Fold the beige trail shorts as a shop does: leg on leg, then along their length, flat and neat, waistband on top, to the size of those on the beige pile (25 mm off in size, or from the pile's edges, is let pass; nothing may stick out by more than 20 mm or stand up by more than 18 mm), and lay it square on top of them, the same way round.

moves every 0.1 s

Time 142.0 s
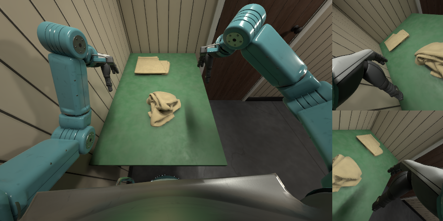C554 R541573356500600500494500600096t515488623i521606624m504606625e599556297 L442577348500600500507500400096t515512623i521394624m504394625e426585284 E496554

hold
B501495506
B502483521
B504468538
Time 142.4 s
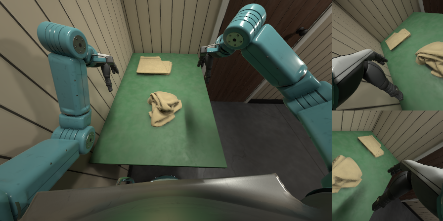C554 R541573356500600500494500600096t515488623i521606624m504606625e599556295 L442577348500600500506500400096t515512623i521394624m504394625e426585285 E496554

B506458551
B507455554
B506460548
B504472534
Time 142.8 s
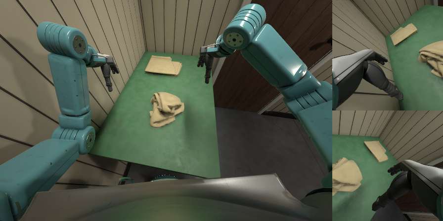C554 R540573356500600500494500600096t515488623i521606624m504606625e597556295 L442577348500600500506500400096t515512623i521394624m504394625e424585284 E496554

B502488516
hold
hold
hold
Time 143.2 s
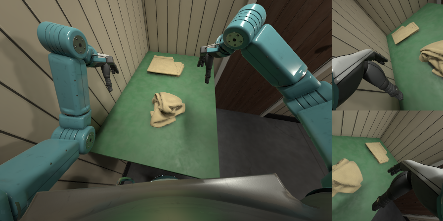C554 R541573356500600500494500600096t515488623i521606624m504606625e599556297 L442577348500600500507500400096t515512623i521394624m504394625e426585284 E496554

hold
hold
hold
hold
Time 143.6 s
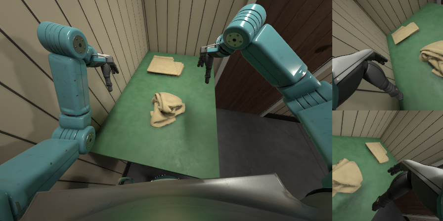C554 R541573356500600500494500600096t515488623i521606624m504606625e599556297 L442577348500600500507500400096t515512623i521394624m504394625e426585284 E496554

R500504500e498506501 L500503500e499503500
R500510501e497516502 L500510500e496509501
R500516501e496524503 L500517501e491515502
R500521501e496529503 L500522501e487518502
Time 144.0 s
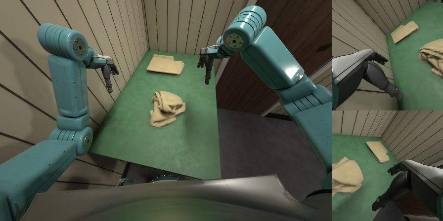C554 R541573355500600500494500600096t515488623i521606624m504606625e598558296 L442578347500600500507500400096t515512623i521394624m504394625e424584283 E496554

R500527500e497532502 L500526501e483520500
R500527500e497531503 L500526500e484520501
R500523500499500500500e497528504 L500523500499500500500e486519503
R500520501e498526505 L500521500e488517504
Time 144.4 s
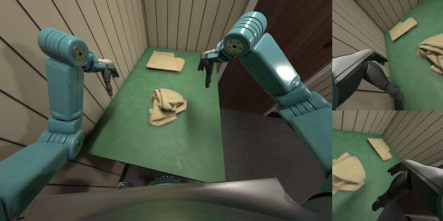C554 R541575351500600499493501600096t515488623i521606624m504606625e597562294 L442579344500600499507499400096t515512623i521394624m504394625e418584280 E496554

R500520501e498525504 L500521500e488517504
R500520500e499525505 L500519500e489517504
R500520500e499525505 L500519500e489517505
R500521500e499526505 L500521500e488518504
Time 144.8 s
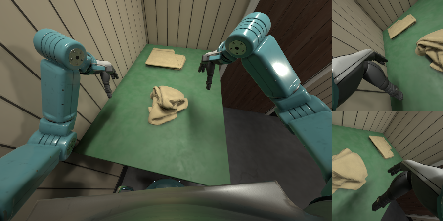C554 R541575348500600499494501600096t515488623i521606624m504606625e597564293 L442579341500600499507499400096t515512623i521394624m504394625e413582278 E496554

R500520500e498527505 L500521500e489518504
R500520500e498526505 L500519500e489517505
R500520500e498526505 L500519500e489517505
R500520499e497527505 L500520500e488517504
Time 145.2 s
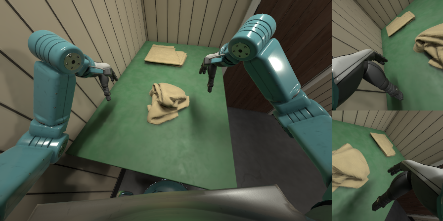C554 R541575344500600499494501600096t515488623i521606624m504606625e596566291 L442579337500600499507499400096t515512623i521394624m504394625e408580277 E496554

R500517499e497526506 L500517500e489515505
R500512499501500500500e496522508 L500512499e492514508
Re496514506 L500504499501500500500e495508506
R498504501499500500500 L499500500500500500500
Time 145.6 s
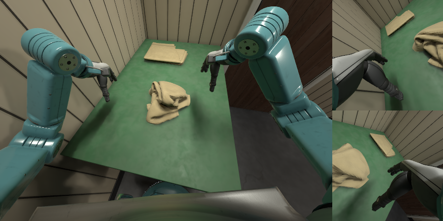C554 R541571342500600501494499600096t515488623i521606624m504606625e595568292 L443577335500600499507499400096t515512623i521394624m504394625e406580277 E496554

hold
hold
hold
hold
B501499500
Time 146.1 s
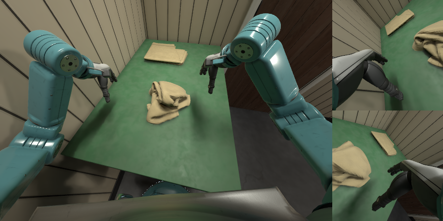C554 R541574342500600499494501600096t515488623i521606624m504606625e594569291 L443578335500600499507499400096t515512623i521394624m504394625e406580276 E496554

B505490500
B511478500
B515470500
B514472500
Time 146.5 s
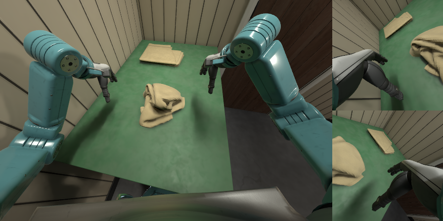C554 R541574342500600499494501600096t515488623i521606624m504606625e592569290 L443578335499600499507499400096t515512623i521394624m504394625e404580275 E496554

B509483500
hold
hold
hold
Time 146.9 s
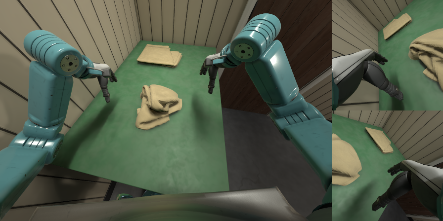C554 R541574342500600499494501600096t515488623i521606624m504606625e595569291 L443578335500600499507499400096t515512623i521394624m504394625e406580276 E496554

R501501500
hold
hold
R497500501 L500501499m500501500
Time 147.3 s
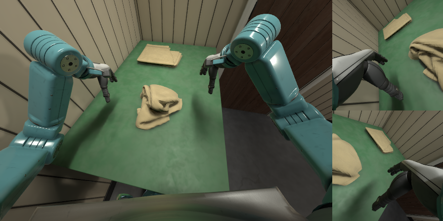C554 R541574342500600499494501600096t515488623i521606624m504606625e595569291 L443578335500600499507499400096t515512623i521394624m504394625e406580276 E496554

R484499506t500506501i500494501m500494500e492491510 L498507494500499500500t500494501i500506501m500506500e492501493
R470499511500501499500t500511501i500489501m500488500e486482518 L496513489500497500500t500489501i500511501m500512500e484501487
R463499513t500511501i500488501m500488500e481477521 L495516486500496500500t500489501i500512501m500512500e480500485
R463499513501501499500t500512500i500488500m500488500e479478519 L495515486500496500500t500487500i500512500m500512500e481499484
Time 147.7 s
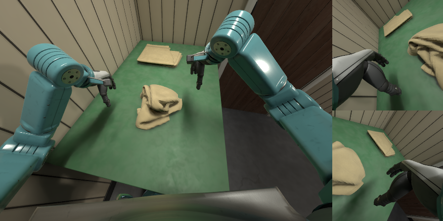C554 R529574347501600499495501600081t515499624i521594626m504595625e589563297 L441583330499600499511499401081t515501624i521406626m504405625e401580272 E496554

R464499512501501499500t500512500i500489500m500488500e474484517 L496514487500497500500t500488500i500511500m500512500e481498485
R465499511501500499500t500508501i500496500m500497500 L496514487500497500500t500492500i500505500m500507500e482496486
R465500511500500499500t500502500m500499500 L496514488500496499500t500491500i500505500e483495487
R466499511501501499500t500501500i500500499m500499500 L497513489500496499500t500498500i500501500m500502500e484495488
